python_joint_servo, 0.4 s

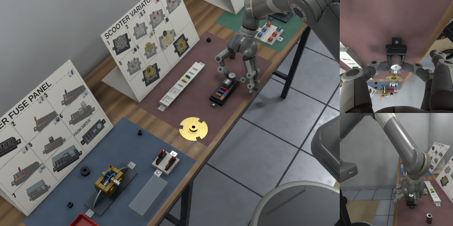R joints -28 47 -33 100 32 78 101, 575 146 45, -21 41 -89, -92 -40 4, 26, tips 0 -27 157, 30 95 176, 0 23 158, -30 95 176. Torso joints 771. Camera -200 908 1253, 50 -31 -81, -52 -85 0
arm.servo_j([-0.485, 0.821, -0.569, 1.738, 0.554, 1.367, 1.767])
arm.gripper.move(0.026)
arm.move_thumb(0.000, -0.027, 0.157)
arm.move_index(0.030, 0.095, 0.176)
arm.move_middle(0.000, 0.023, 0.158)
arm.move_ring(-0.030, 0.095, 0.176)
torso.move(0.771)

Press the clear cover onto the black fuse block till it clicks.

arm.servo_j([-0.499, 0.759, -0.590, 1.739, 0.492, 1.418, 1.793])
arm.gripper.move(0.045)
arm.move_thumb(0.000, -0.034, 0.158)
arm.move_index(0.030, 0.121, 0.160)
arm.move_middle(0.000, 0.033, 0.159)
arm.move_ring(-0.030, 0.115, 0.165)
